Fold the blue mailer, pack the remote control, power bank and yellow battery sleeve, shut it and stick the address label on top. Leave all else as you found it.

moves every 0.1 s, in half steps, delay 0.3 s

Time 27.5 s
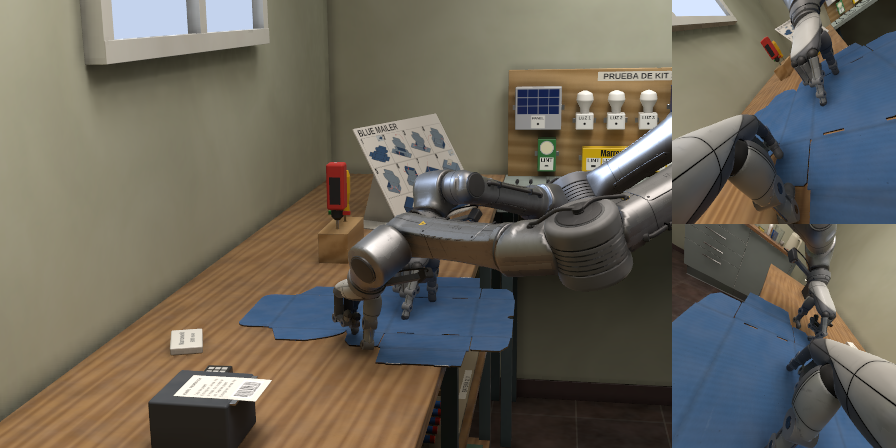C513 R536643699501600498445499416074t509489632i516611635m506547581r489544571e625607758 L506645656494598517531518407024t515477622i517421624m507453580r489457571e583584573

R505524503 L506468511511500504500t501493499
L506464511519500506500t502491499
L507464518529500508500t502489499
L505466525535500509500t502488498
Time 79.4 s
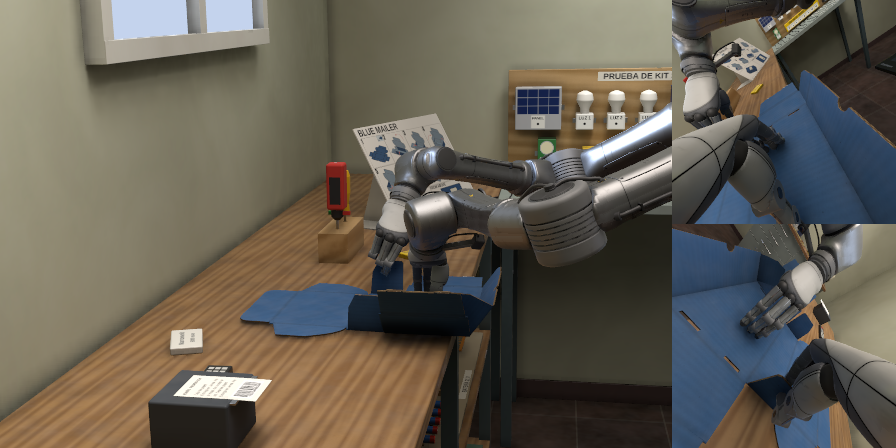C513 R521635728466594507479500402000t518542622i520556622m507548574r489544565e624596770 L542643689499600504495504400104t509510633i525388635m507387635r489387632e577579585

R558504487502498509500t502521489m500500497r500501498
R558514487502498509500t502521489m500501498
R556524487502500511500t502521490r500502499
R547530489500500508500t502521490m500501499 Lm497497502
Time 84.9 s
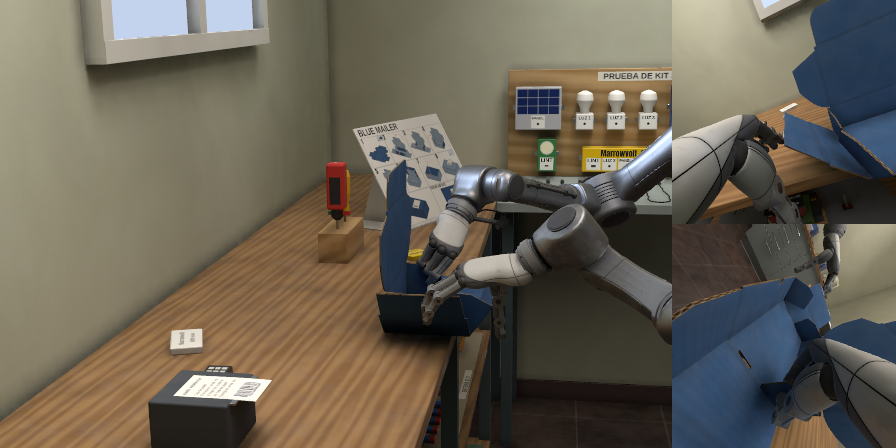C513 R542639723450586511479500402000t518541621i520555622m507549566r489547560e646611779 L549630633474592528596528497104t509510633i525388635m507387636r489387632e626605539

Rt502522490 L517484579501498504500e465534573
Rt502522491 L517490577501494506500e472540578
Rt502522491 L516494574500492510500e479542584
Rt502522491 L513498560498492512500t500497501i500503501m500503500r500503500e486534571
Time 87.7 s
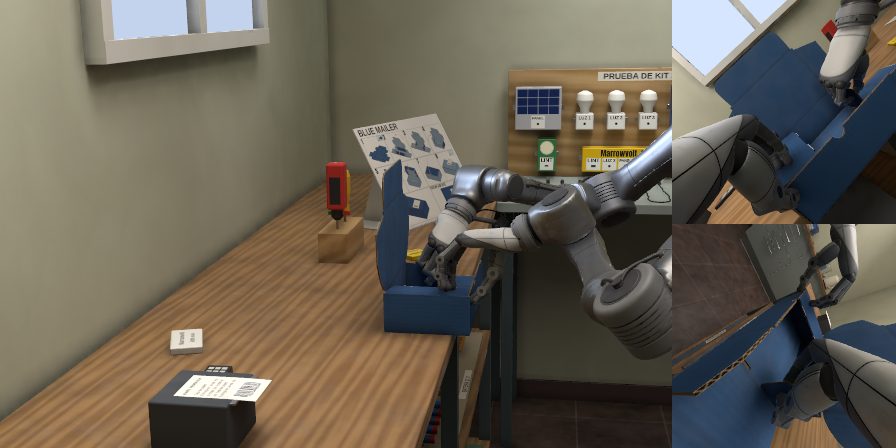C513 R541639724450586511479500402000t518541621i520555621m507549566r489547560e646611779 L551627669458591506582540458032t514480634i524433634m506429635r489424632e601608569

Rt503522490 L505522497485514481500t499508500i500479501m500483501r500486500
Rt503522490 L502514492495504485500m500486500r500490500
Rt503522490 L502510490498502487500m500486500r499489500
Rt503522490 L502510490498500489500m500491500r499489500
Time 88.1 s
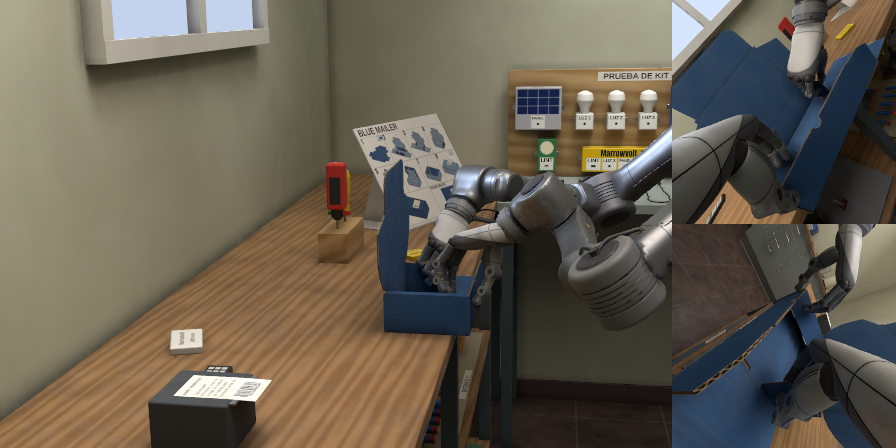C513 R541639724450586511479500402000t518541621i520555621m507549566r489547560e646611779 L553630671471595492574517435046t513483634i525420635m507423635r489420632e592598571

Rt503522490 L499510494500500492500m500497500r499490500
Rt503522490
Rt503522490 Lm500503500
Rt503522490 Lr500503501
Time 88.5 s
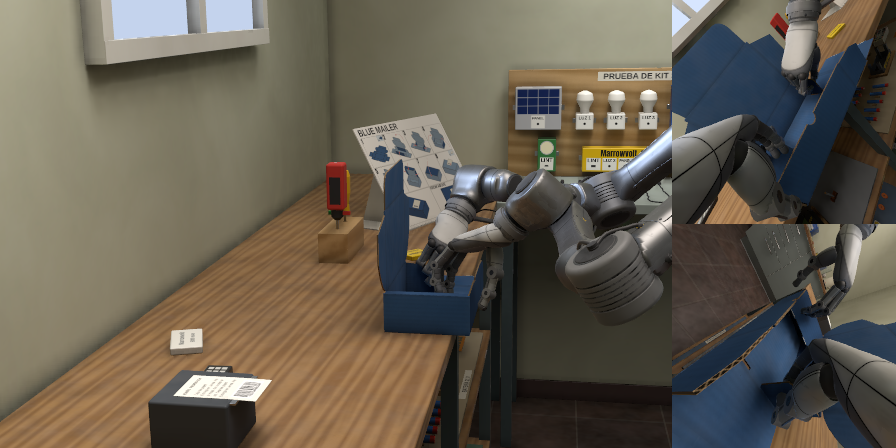C513 R541639724450586511479500402000t518541621i520555621m507549566r489547560e646611779 L554631670477597490574511434063t512488634i524410635m507407635r489407630e591596570

Rt503522490 Lm500503501r500505501
Rt503522490 L497504493499508496500r500506501
Rt503522490 L494504489496528491500m500503501r501506500e490458469
Rt503522490 L489504484496544487500r501506500
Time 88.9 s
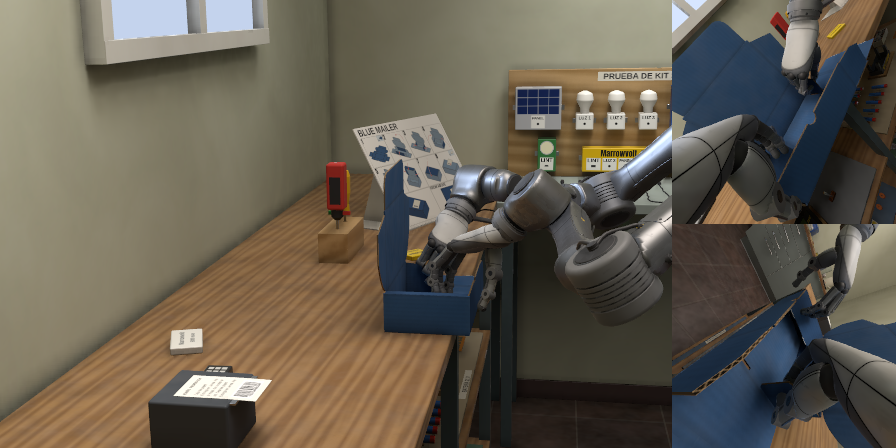C513 R541639724450586511479500402000t518541621i520555621m507549566r489547560e646611779 L554631670478597491574511434063t512488634i524410635m507408635r488404631e591596570

Rt503522490 L488506479502552488500r501505500
Rt503522490 L488506477508552489500r500504500
Rt503522490 L486508477510552490500
Rt503522490 L482506478509552487500
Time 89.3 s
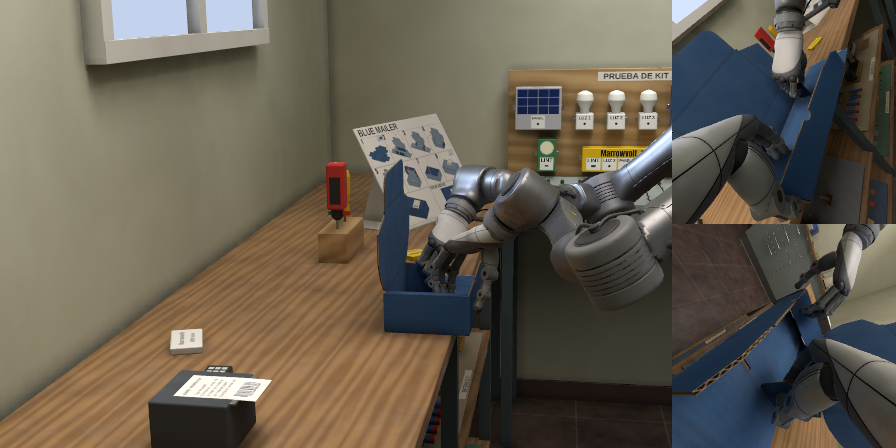C513 R541639724450586511479500402000t518541621i520555621m507549566r489547560e646611779 L553631669481598494559506419062t512488634i524410635m507411636r489409631e590589565

Rt503522490 L475506483509552487500
Rt503522490 L470504486511550488500t500498500i500501500r499501500
Rt503522490 L467502489513546486500t500494500i500503500m500502499
Rt503522490 L469498494517540487500t500492500i500504500m500503499r500501500
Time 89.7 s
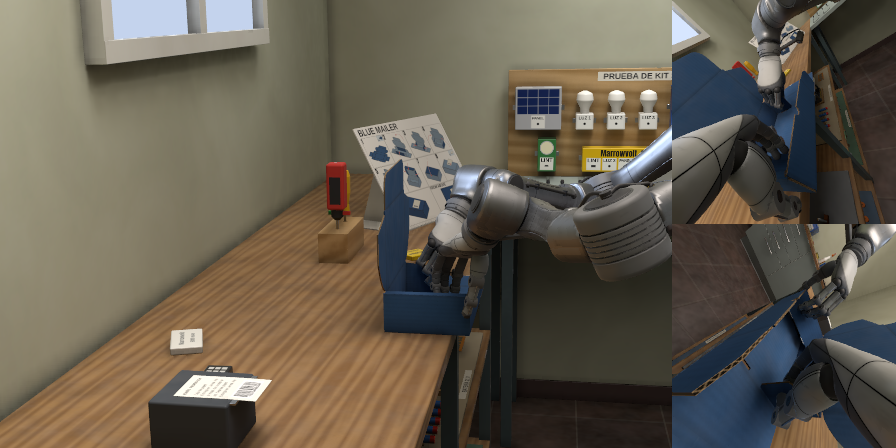C513 R541639723450586511479500402000t518541621i520555621m507549566r489547560e646611779 L551632666485599504529509405062t512488634i524410635m507411636r489411631e590577556

Rt503522490 L473492503520534490500t500493500i500504500m499504499r500501500
Rt503522490 L478490510524530491500t500494500i500504500m499505500
Rt503522490 L477488512524528491500t500495500i500504500m500505500r500501500
Rt503522490 L482492511518522491500t500496500i500504500m500505500
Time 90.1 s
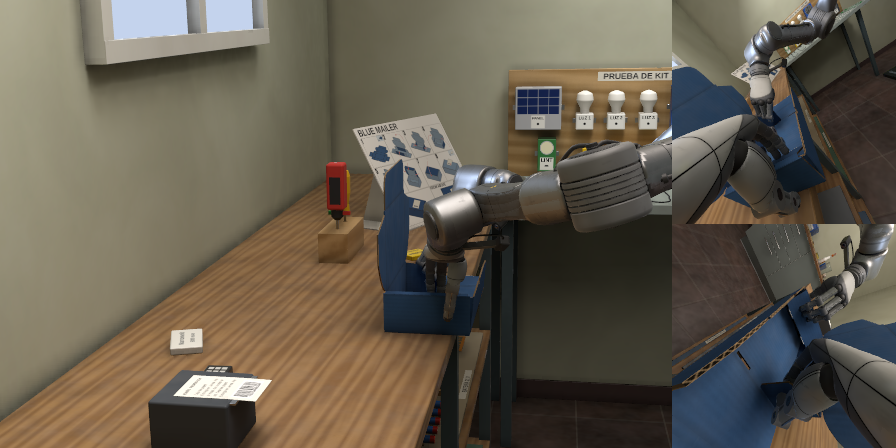C513 R541639724450586511479500402000t518541621i520555621m507549566r489547560e646611779 L545632665497598518495518402054t513482634i525413636m507411635r489412631e584562558

Rt503522490 L490500508500512498500t500496500i500505500m500504500
Rt503522490 L499510506485504503500t500496499i500505499m500504499r500501500
Rt503522490 L501512504479500504500t500496499i500505499m500504500
Rt503522490 L501514504477498504500t500496499m500504500
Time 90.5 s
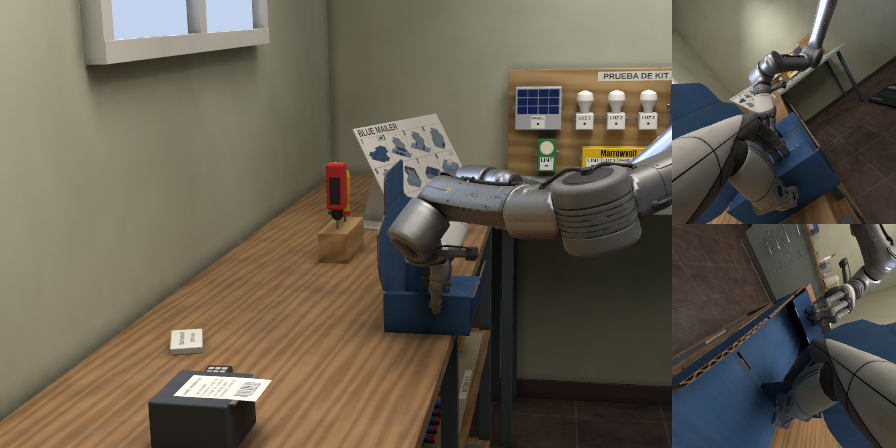C513 R541639723450586511479500402000t518541621i520555621m507549566r489547560e646611779 L542630667506595531480532407045t514477634i525416636m507416635r489413631e583571563

Rt503522490 L500516502476498506500t500497500r500501500
Rt503522490 L500516502474500507500t499497500i500502500m500503500e480466529
Rt503522490 L500514502470500508500t499498500i500502500
Rt503522490 L500512502468500508500t499498500i500503500m500503500r500501500
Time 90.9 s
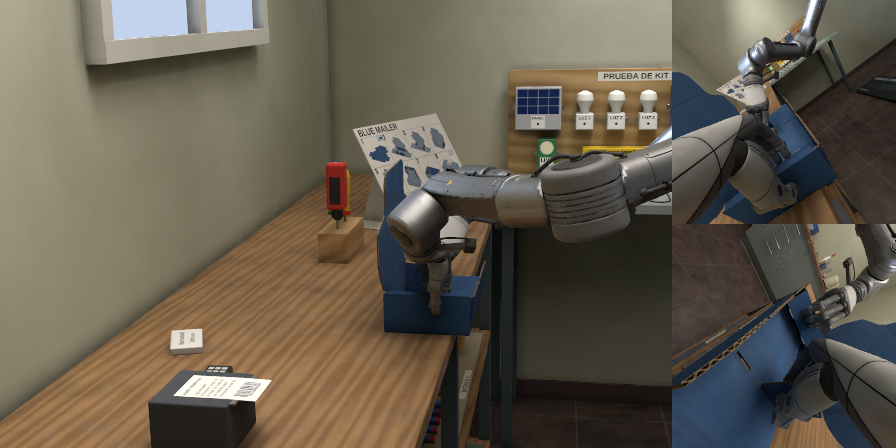C513 R541639723450586511479500402000t518541621i520555621m507549566r489547560e646611779 L542633668504598517478518404036t515473633i525422635m507421635r489413631e580567567

Rt503522490 L500512502470500508500t500498500i500503500
Rt503522490 L500514500481502504500t500498500i500503500m500503500
Rt503522490 L500520498500502500500t500498500i500503500r500501500
Rt503522490 L499522494513502496500t500497500m500502500
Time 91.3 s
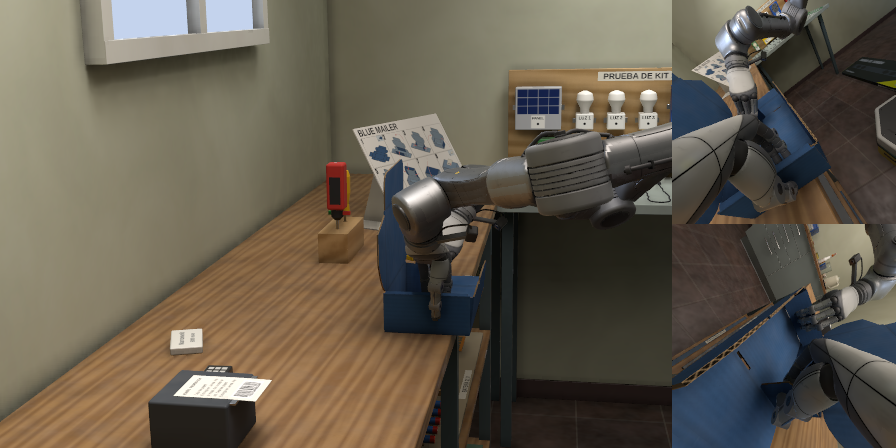C513 R541639724450586511479500402000t518541621i520555621m507549566r489547560e646611779 L541636668499600497477497403031t515471633i525423635m507423635r489414631e576560573

Rt503522490 L500516492513502496500t500497499i500503500m500502500
Rt503522490 L497506493t500496499i500504500m500503500r500501500
Rt503522490 L499504496504500499500t500495499i499505500m500503500
R502520500t503522490 L498502498504500499500t500495499i499505499m500503499r500502500
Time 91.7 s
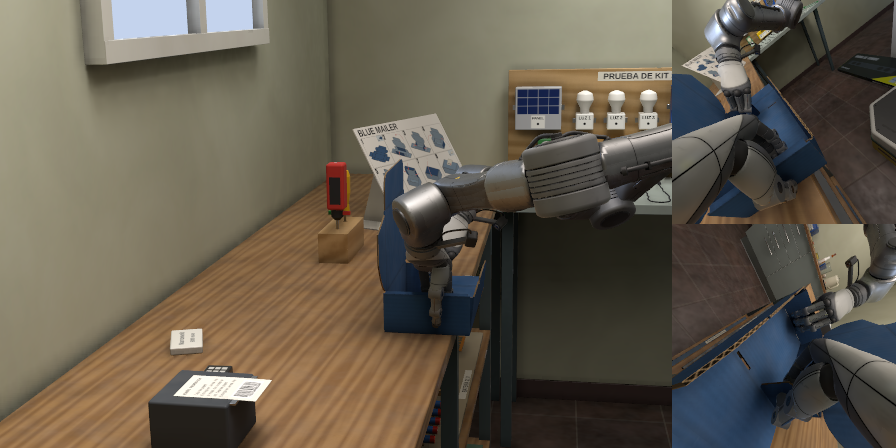C513 R541639724450586511479500402000t518541621i520555621m507549566r489547560e646611779 L542639668499600496476496403028t515469633i525425635m507425635r489415631e576561575

R502516500t503522490 L499502496t500494499i499505499m500504500
R502512498t503522490 Lt500493498i500506498m500504499r500502500
R502508498t503522490 L500502498t500492498r500502500
R502504498t503522490 L500500498t500492498i500506499m500503499r500502500
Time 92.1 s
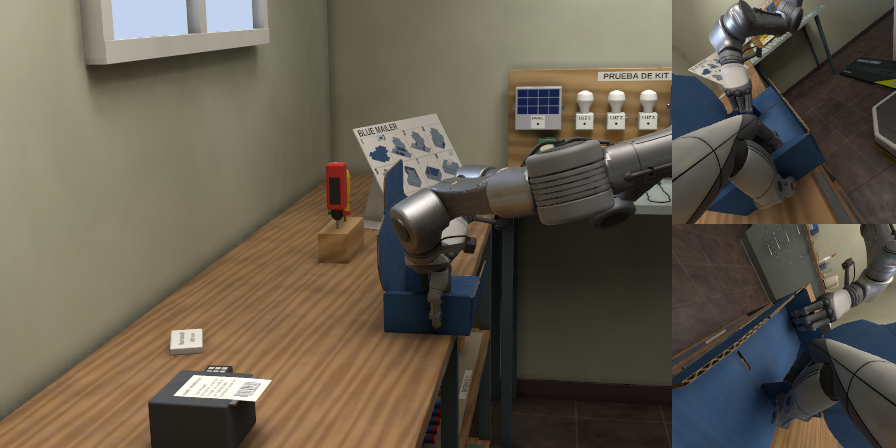C513 R541639724450586511479500402000t518541621i520555621m507549566r489547560e646611779 L541640667500600500476500403021t516465633i524428635m507428635r489417631e577563573

Rt503522490 L501500496t499492498m500503499r500502500
Rt503522490 Lt499491498i499506499m500503500r500503500
Rt503522490 Lt499490497i499507498m500504499
Rt503522490 Lt499490496i499507498m500504499r500503500
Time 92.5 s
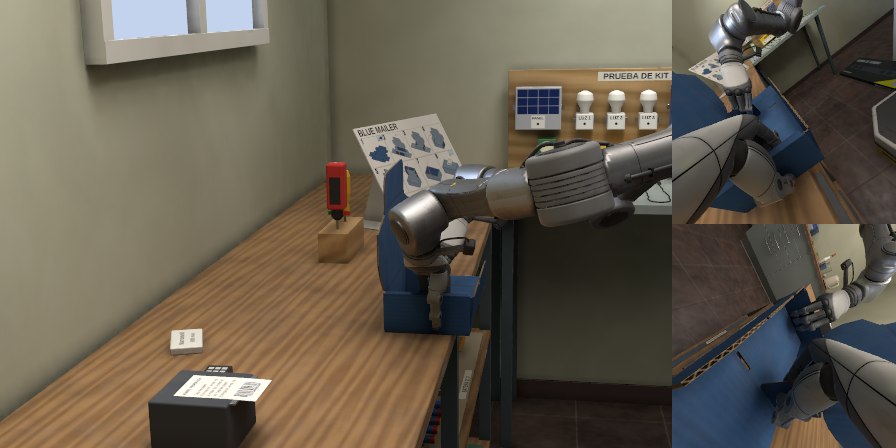C513 R541639723451586511479500402000t518541622i520555622m507549567r489547560e646611779 L541640666500600500476500403013t517461632i525432634m507431634r489419631e577563572

Rt503522490 Lt499488496i499508498m500504499r500503499
Rt503522490 Lt499487495r500503499
Rt503522490 Lt499486495i499508497m499504499r500503500
Rt503522490 Lt499484494i499509497r500502500
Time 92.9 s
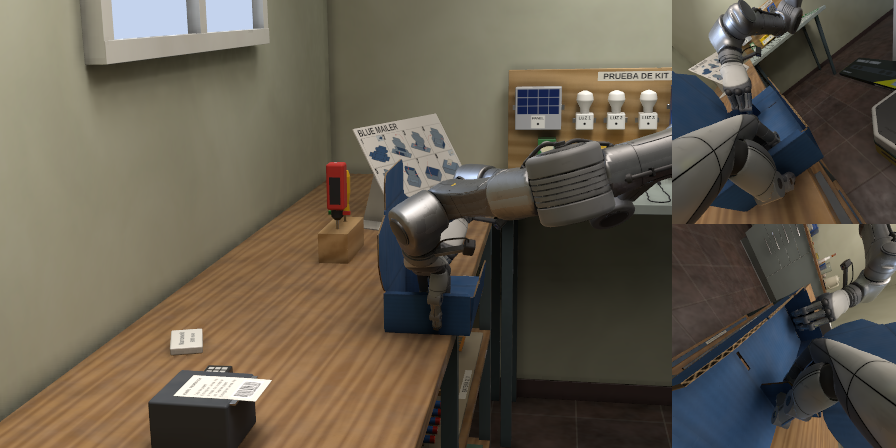C513 R541639723450586511479500402000t518541622i520555622m507549567r489547560e646611779 L541640665500600500476500403009t517459632i524434634m507434634r489422631e577563572

Rt503522489 Lt499483494m500504499r500502500
Rt503522489 Lt499483493i499509497r500503500
Rt503522489 Lt499482493i499509497m500504499
Rt503522490 Lt499481492i499511496m500505498r500502500
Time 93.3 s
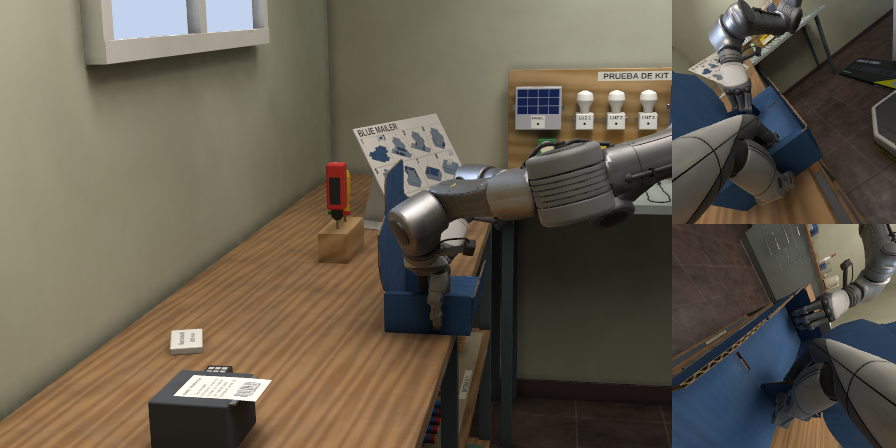C513 R541639723450586511479500402000t518541622i520555622m507549567r489547560e646611779 L541640665500600500476500403005t517458631i524437634m506436634r489426631e577563572

Rt503522490 Lt499479491r500503500
Rt503522490 Lt499478490i499512496m500506498
Rt503522489 Lt499477490r500503499
Rt503522489 Lt499476489i498513495r500503499
Rt503522490 Lt499475489i498514495m499507498
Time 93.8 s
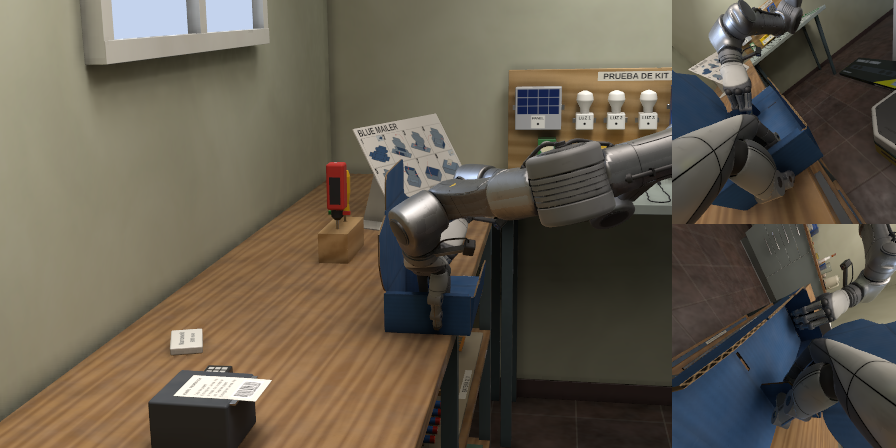C513 R541639723450586511479500402000t518541622i520555622m507549567r489547560e646611779 L541640665500600500476500403004t517457632i524437634m507437634r489428631e577563572

Rt503522490 Lt499474488m499507497
Rt503522490 L503500505498500502500t499474488r500501500
Rt503522489 L503504507489500504500t499474488r500501500
Rt503522489 L503506507483500505500t499474488
R502506500t503522489 L503508507478500506500t499474488r500501500
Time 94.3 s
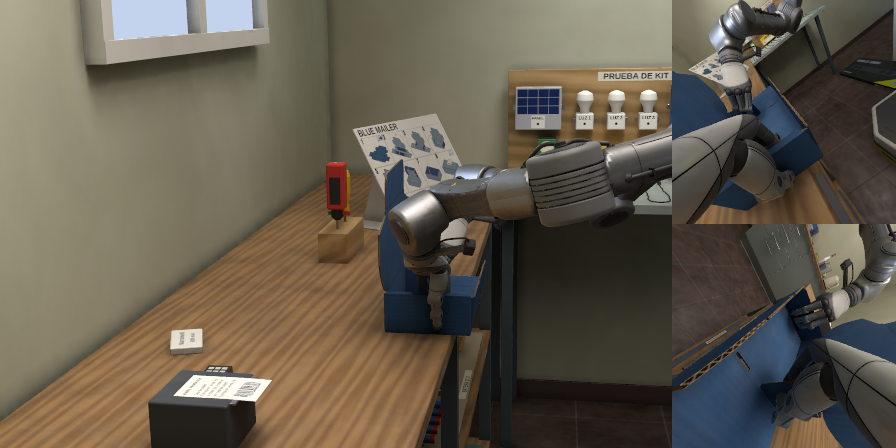C513 R541639723450586511479500402000t518541622i520555622m507549567r489547560e646611779 L541640665500600500476500403004t517457632i525438634m506437634r489433630e577563572

Rt503522490 L503510507478500506500t499474488r500501500
Rt503522490 L503512507481500504500t499473488m500506498e484484538
Rt503522490 L501512504481502504500t499473487i498512495r500501500e487488536
Rt502522489 L501514504481502504500t499472487e489494535
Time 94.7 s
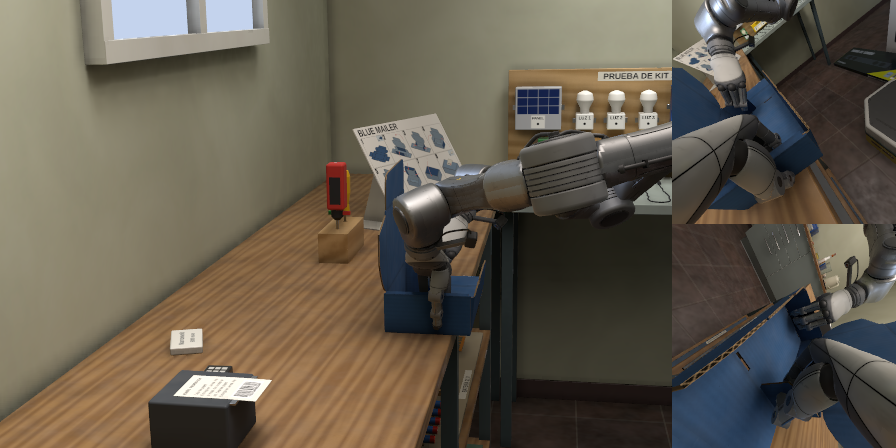C513 R541639724450586511479500402000t518541622i520555622m507549567r489547560e646611779 L541640666497599489476488404004t517458632i525438634m506438634r489434630e575560575

Rt502522489 L502514502483500505500t499472486r500501500e492500529
Rt502522489 Lt503472487i497513495m500506498e494500521
Rt502522489 Lt503471487r500501500
Rt502522489 Lt503471487
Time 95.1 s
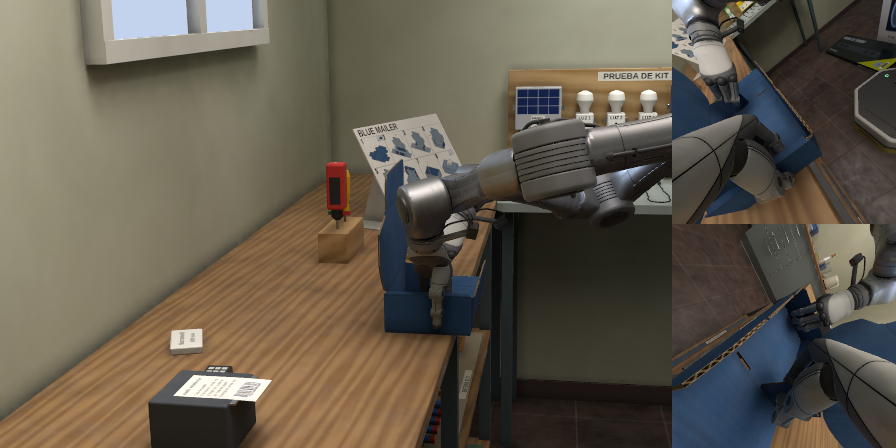C513 R542639724450586511479500402000t518541622i520555622m507549567r489547560e646611779 L541641666494597478476477406004t517459633i525439634m506439633r489435630e573557581

Rt502522489 Lt503471487r500501500
R500504500t501515494i502488493 L498512498502500498500t503471487
R501498504500502500500t500504499i500497499 L499512496513500496500t503471487r500501500
R501494506t500499500i499500500 L499512494524500494500t503471487
R501494506500502500500i499501500 L501512494528500491500t503471487
